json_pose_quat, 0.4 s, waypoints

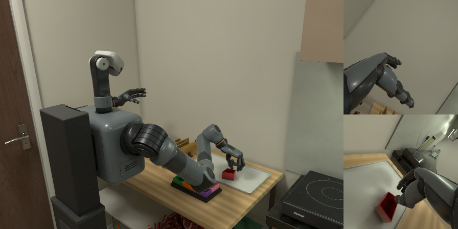R 631 -240 76, 2 -6 -100, 37 -93 6, 16, tips 17 30 123, 25 63 124, 6 63 125, -13 40 67. L 520 341 388, 49 -87 -8, -84 -44 -32, 96, tips 17 13 122, 29 -106 123, 6 -107 125, -18 -107 121. Base. Camera -517 -899 795, 69 66 -31, 68 -73 -3
{"right": {"position": [0.631, -0.240, 0.076], "rotation": [0.031, 0.982, 0.188, 0.004], "gripper": 0.016, "thumb": [0.017, 0.030, 0.123], "index": [0.025, 0.063, 0.124], "middle": [0.006, 0.063, 0.125], "ring": [-0.013, 0.040, 0.067]}, "left": {"position": [0.520, 0.341, 0.388], "rotation": [0.243, 0.567, -0.468, 0.633], "gripper": 0.096, "thumb": [0.017, 0.013, 0.122], "index": [0.029, -0.106, 0.123], "middle": [0.006, -0.107, 0.125], "ring": [-0.018, -0.107, 0.121]}, "base": [0.000, 0.000, 0.000]}

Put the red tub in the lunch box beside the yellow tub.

{"right": {"position": [0.631, -0.237, 0.051], "rotation": [0.031, 0.979, 0.201, 0.003], "thumb": [0.017, 0.031, 0.123]}}
